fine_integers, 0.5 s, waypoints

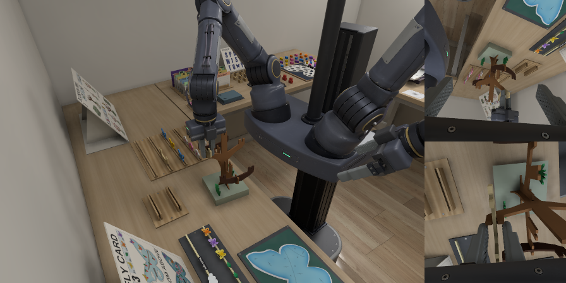R 449 -37 198, 0 0 -100, -98 21 0, 18. L 283 328 313, 18 -66 -73, 97 26 0, 110. Base. Camera 816 547 731, -45 -68 -58, -82 57 -4
44919,-3708,19793,19738,-24419,48,1812,28259,32827,31317,15064,19698,-5987,11000,0,0,0

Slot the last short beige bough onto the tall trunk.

45002,-3849,21720,19763,-24426,3,1811,28261,32761,31356,15072,19701,-5973,11000,3,8,0
